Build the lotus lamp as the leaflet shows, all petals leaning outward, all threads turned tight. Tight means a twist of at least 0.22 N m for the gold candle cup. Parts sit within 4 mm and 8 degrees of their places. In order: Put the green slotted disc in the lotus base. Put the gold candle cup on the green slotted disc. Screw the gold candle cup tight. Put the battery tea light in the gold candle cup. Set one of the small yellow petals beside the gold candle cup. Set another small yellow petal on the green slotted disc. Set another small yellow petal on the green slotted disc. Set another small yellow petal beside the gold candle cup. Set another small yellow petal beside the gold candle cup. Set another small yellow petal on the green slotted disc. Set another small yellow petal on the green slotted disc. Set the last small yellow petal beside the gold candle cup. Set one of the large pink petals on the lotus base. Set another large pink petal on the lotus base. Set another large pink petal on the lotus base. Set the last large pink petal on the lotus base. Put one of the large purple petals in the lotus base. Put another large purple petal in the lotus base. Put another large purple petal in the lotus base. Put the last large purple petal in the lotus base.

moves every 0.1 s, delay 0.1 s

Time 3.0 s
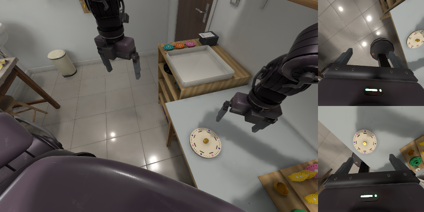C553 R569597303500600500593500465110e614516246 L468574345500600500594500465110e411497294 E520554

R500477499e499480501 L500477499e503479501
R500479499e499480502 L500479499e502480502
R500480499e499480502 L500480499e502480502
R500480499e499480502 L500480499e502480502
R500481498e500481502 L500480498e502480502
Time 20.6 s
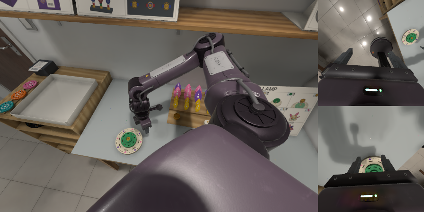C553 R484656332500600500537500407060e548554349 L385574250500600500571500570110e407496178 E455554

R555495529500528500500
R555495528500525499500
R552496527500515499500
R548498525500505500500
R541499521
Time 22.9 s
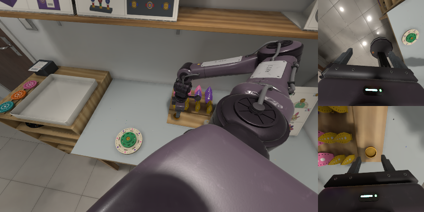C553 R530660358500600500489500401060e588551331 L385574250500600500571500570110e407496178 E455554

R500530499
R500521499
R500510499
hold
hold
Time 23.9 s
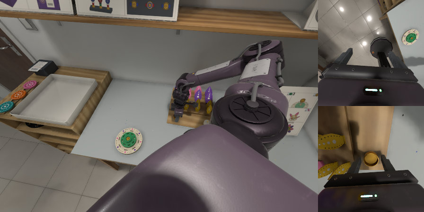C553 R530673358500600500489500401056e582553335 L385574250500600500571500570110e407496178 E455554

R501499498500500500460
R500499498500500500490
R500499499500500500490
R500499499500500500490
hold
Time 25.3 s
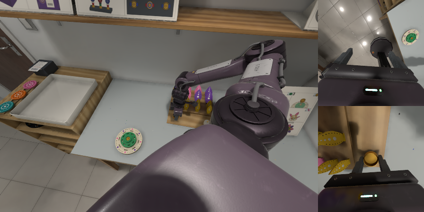C553 R528669356500600500489500401043e583553335 L385574250500600500571500570110e407496178 E455554

R463489479500488499500e476499517
R457490475500473500500
R454490474500460500500
R453492472500454500500
R452492473500452501500
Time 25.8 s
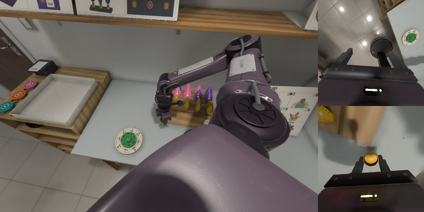C553 R506664344500600500537500407043e570553343 L385574250500600500571500570110e407496178 E455554

R453492473500452500500e448498515
R454492473500453500500e445497511
R454492473500453500500e445496507
R454492473500454501500
R456493474500461501500
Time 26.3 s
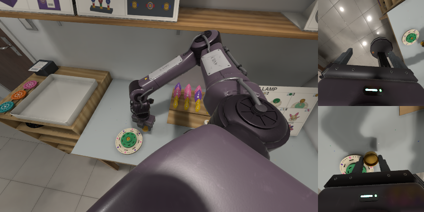C553 R479660330500600500597500474043e542552350 L385575250500600500571500570110e407496178 E455554

R460495477500472500500
R467497480500484500500
R473499484500494500500
R481502488
R488503492
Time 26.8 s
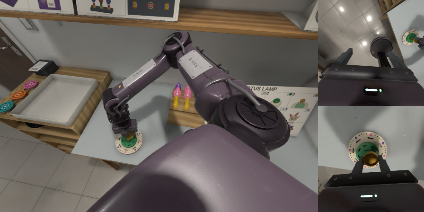C553 R460659319501600500599499511043e519552348 L385575250500600500571500570110e407496178 E455554

R495502497
R500500499500500501500
hold
hold
hold
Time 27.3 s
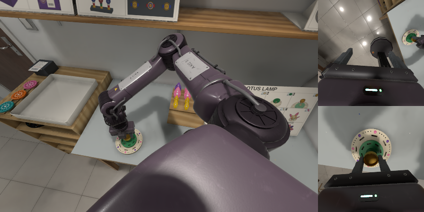C553 R458660318500600500599500511043e515553347 L385574250500600500571500570110e407496178 E455554

hold
R501499501
R502500502
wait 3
R501501499
R501504499
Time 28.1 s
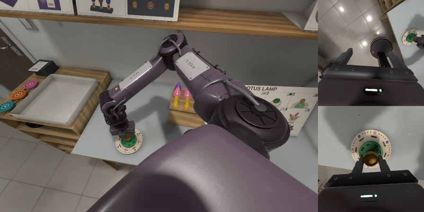C553 R458660318500600500599500511043e515553347 L385574250500600500571500570110e407496178 E455554

R501505499
R501504500
R501503500
R501502500
hold
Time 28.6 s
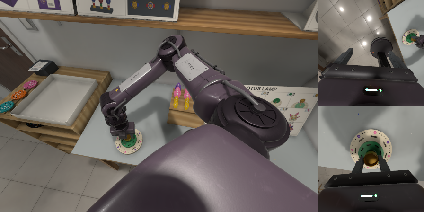C553 R458662318500600500599500511043e515555347 L385574250500600500571500570110e407496178 E455554

hold
R501502500500512500500
R501502500500527500500
R501502500500541500500
R501502500500553500500
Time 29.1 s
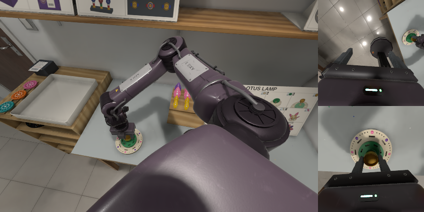C553 R458662318500600500600500492043e515556347 L385575250500600500571500570110e407496178 E455554

R501502500500557500500
R501502500500558500500
R501502500500559500500e503511499
R501502500500559500500
R501502500500559500500
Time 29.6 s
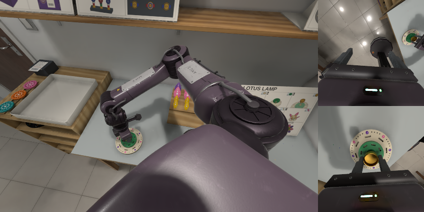C553 R457662318500600500541500409043e518563347 L385574250500600500571500570110e407496178 E455554

R501502499500558500500
R501502499500558500500
R501502499500559500500e499502499
R501502499500559500500
R501502499500558500500e499500500
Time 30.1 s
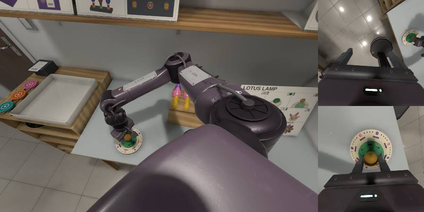C553 R457662319500600500436500423043e520567346 L385574250500600500571500570110e407496178 E455554

R501502499500558500500e499500500
R501502499500558500500e499500500
R501502499500559500500e498501499
R501502499500559500500e499503499
R501502499500558500500e498501499
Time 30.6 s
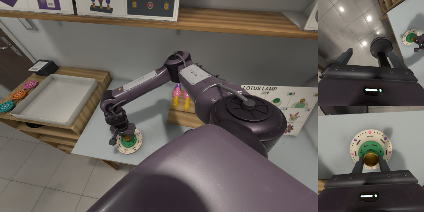C553 R458662319500600500403500523043e520567346 L385574250500600500571500570110e407496178 E455554

R501502499500558500500
R501502499500559500500e498501499
R501502499500559500500
R500502499500559500500e496500499
R500502499500559500500e497499500
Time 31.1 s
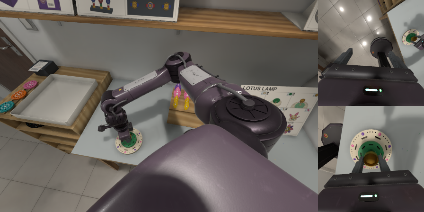C553 R458662319500600500478500598043e521568346 L385574250500600500571500570110e407496178 E455554

R500502499500558500500
R500502499500556500500
R500502499500546500500
R500502499500534500510e500505498
R501502500500519500508
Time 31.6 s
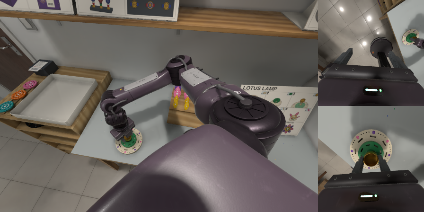C553 R458662318500600500572500569043e522571345 L385574250500600500571500570110e407496178 E455554

hold
hold
hold
R500499499
hold
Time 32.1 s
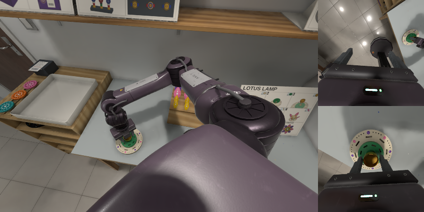C553 R458663318500600500583500556051e522572345 L385575250500600500571500570110e407496178 E455554

hold
hold
hold
R501499500500488500500
R501498500500473500500
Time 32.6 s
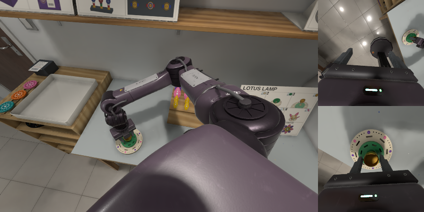C553 R458663318500600500583500556051e522572345 L385574250500600500571500570110e407496178 E455554

R501498500500459500500e494487503
R501499500500448500500e491479504
R501499500500443500500
R501499499500442500500e493486501
R502499499500442500500
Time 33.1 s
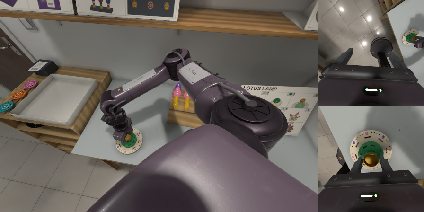C553 R458662318500600500515500599051e519564346 L385574250500600500571500570110e407496178 E455554

R501499500500443500500
R501500500500443500500
R501500500500442500500
R501500499500442500500
R501499500500442500500
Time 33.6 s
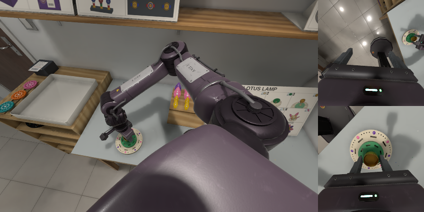C553 R458663318500600500418500557051e516559347 L385575250500600500571500570110e407496178 E455554

R501499500500442500500e492486499
R501499499500442500500
R501499499500443500500e491484498
R501499500500443500500
R501499500500442500500
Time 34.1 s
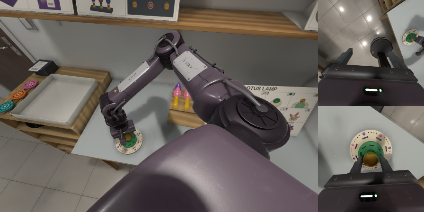C553 R458662318501600500413501451051e512551346 L385574250500600500571500570110e407496178 E455553

R501499499499442500500e498497500
R501500500500443500500e500501501
R502500501500443501500e500502501
R501499500500442500500e500500501
R501499499500442500500e498501500
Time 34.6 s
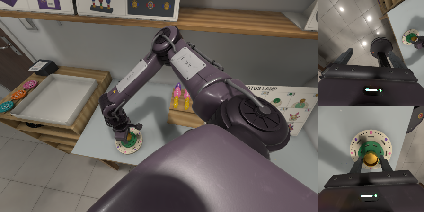C553 R458662318500600500505500400051e511548345 L385574250500600500571500570110e407496178 E455553

R501499499500443500500e499501500
R501500500500443500500e499499500
R501500500500442500500e498501500
R501499500500444500500
R501500500500455500500
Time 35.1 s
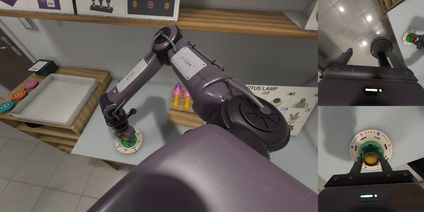C553 R458662318500600500592500460051e511548345 L385574250500600500571500570110e407496178 E455554

R501499500500468500484
R501499499500483500500
R501499499500494500500
hold
hold
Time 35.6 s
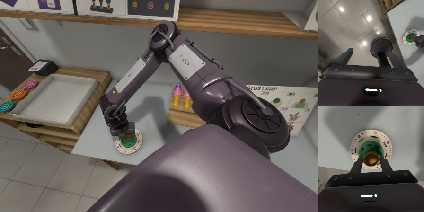C553 R458662318500600500599500511051e508545344 L385574250500600500571500570110e407496178 E455554

R501500500
hold
hold
R501500500500513500490
R501500500500527500500
R501500500500541500500
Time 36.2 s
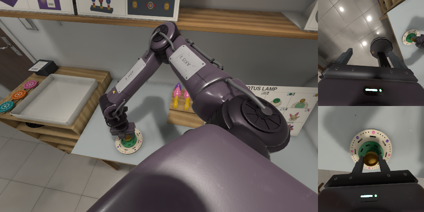C553 R458662318500600500600500497043e509545345 L385574250500600500571500570110e407496178 E455554

R501500500500552500500
R501500500500557501500
R501500500500558501500
R501500500500558500500
R501500500500558500500
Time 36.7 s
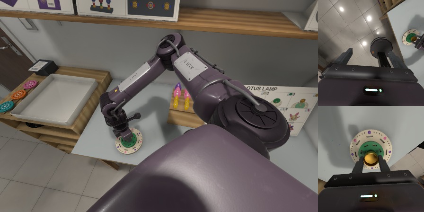C553 R458662318500600500550500414043e514553346 L385574250500600500571500570110e407496178 E455554

R501500500500558501500
R501500499500557500500
R501500499500557500500e503511499
R501500499500558500500
R501500499500558500500
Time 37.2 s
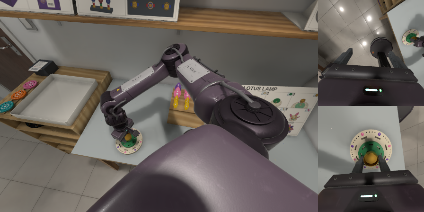C553 R458662318500600500445500417043e518561346 L385574250500600500571500570110e407496178 E455554

R501500499501558500500
R501500499500557500500
R501500499500558500500e502510498
R501500499500558500500e498501499
R501500499500557500500
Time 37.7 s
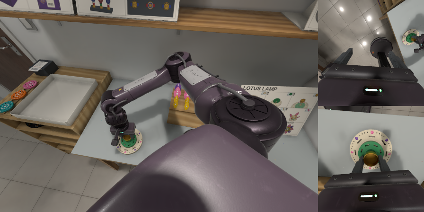C553 R458662319500600500401500513043e521568346 L385574250500600500571500570110e407496178 E455554

R501500499500557500500e497501499
R501500499500558500500e496498500
R500500499500558500500
R500500499500558500500e497500499
R500500499500558500500
